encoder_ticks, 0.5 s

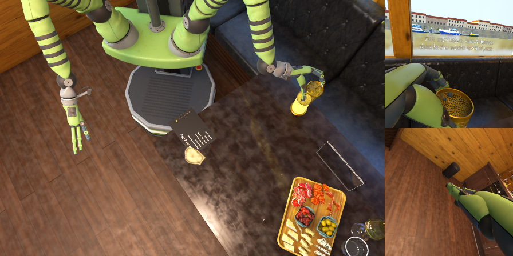R joints -15 25 -12 126 -135 16 104, 606 -223 122, 14 -23 -96, 93 36 5, 31, tips 63 122 85, 27 162 112, 4 174 119. L joints 36 5 -15 128 63 -54 6, 308 775 210, 33 57 -75, 66 -71 -25, 77, tips 15 6 145, 23 -86 144, 6 -86 144. Torso joints 403. Camera 1044 463 1417, -37 -12 -92, -18 98 -6
1882,2328,1908,3476,510,2232,3226,31,63,122,85,27,162,112,4,174,119,2461,2105,1874,3507,2764,1438,2117,77,15,6,145,23,-86,144,6,-86,144,403

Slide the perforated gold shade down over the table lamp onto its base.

1882,2328,1908,3476,510,2232,3226,31,63,123,85,27,162,112,4,173,119,2476,2104,1866,3561,2658,1414,2273,62,16,-9,148,21,-69,142,6,-78,143,403
